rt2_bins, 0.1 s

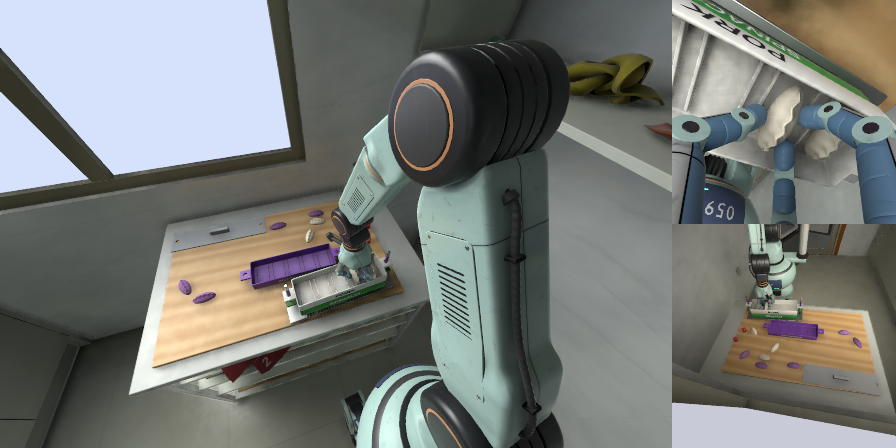R 359 10 910, -5 -10 -99, 3 -99 10, 28, tips 0 -24 146, 19 11 145, -18 11 145. Base. Camera 44 185 1552, 62 -21 -76, -32 -95 0

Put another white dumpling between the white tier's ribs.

0 128 128 127 128 128 128 209 128 127 128 128 128 128 128 128 128 128 128 128
